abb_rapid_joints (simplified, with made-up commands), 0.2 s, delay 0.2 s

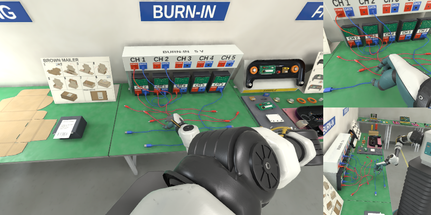R joints -55 51 127 -33 -52 149, 288 -380 89, 60 22 -77, 36 -93 1, 13, tips 15 27 124, 15 67 126, 7 44 74, -10 40 66, -22 39 60. Torso joints 370. Base. Head -49 49. Camera 51 -64 688, 42 -49 -76, -75 -66 1
MoveAbsJ [-54.5,50.6,127.3,-32.9,-51.8,149.2], v10, fine, tool0;
g_MoveTo 13.0;
Set_thumb [14.6,27.3,124.5];
Set_index [15.2,66.7,125.6];
Set_middle [6.5,43.8,73.7];
Set_ring [-9.7,39.9,66.3];
Set_little [-21.6,38.9,59.8];
Set_torso [370.3];
Set_base [0.0,0.0,0.0];
Set_head [-48.8,48.6];

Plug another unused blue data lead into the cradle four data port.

MoveAbsJ [-50.7,32.0,128.0,-24.6,-31.9,112.1], v400, fine, tool0;
Set_thumb [14.7,28.0,124.1];
Set_index [15.1,66.4,125.6];
Set_middle [6.5,43.9,73.9];
Set_ring [-9.8,40.0,65.5];
Set_little [-21.2,39.2,59.1];
Set_base [0.1,0.1,0.0];
